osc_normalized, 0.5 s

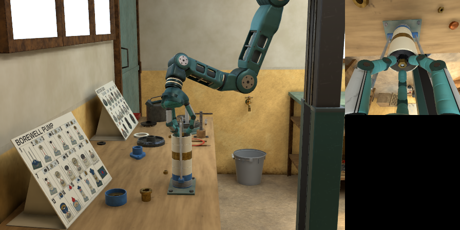R 417 206 209, -20 1 -98, -53 -84 10, 29, tips 0 -23 153, 20 12 153, -20 12 153. Base. Camera 335 1666 565, 8 -98 -20, -100 -7 -2

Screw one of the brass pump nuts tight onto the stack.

[0.005, 0.004, 0.005, -0.005, -0.004, 0.548, 0.60, 0.000, 0.000, 0.000, 0.000, 0.000, 0.000, 0.000, 0.000, 0.000, 0.000, 0.000, 0.000]
